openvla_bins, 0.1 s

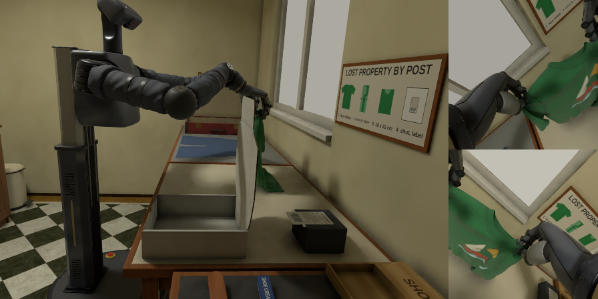R 143 -135 1153, 24 93 29, 94 -29 16, 0, tips 18 44 122, 22 60 126, 3 58 126, -12 52 122, -27 53 109. L 127 -188 1370, 25 95 20, -96 22 15, 0, tips 16 -46 122, 22 -59 126, 4 -56 124, -12 -51 121, -28 -53 110. Base. Camera 442, 5 -97 -23

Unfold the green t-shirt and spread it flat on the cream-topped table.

119 135 129 128 127 130 1 128 128 128 128 128 128 128 128 128 128 128 128 128 128 128 119 135 129 127 128 132 0 128 128 128 128 128 128 128 128 128 128 128 128 128 128 128 128 128 128
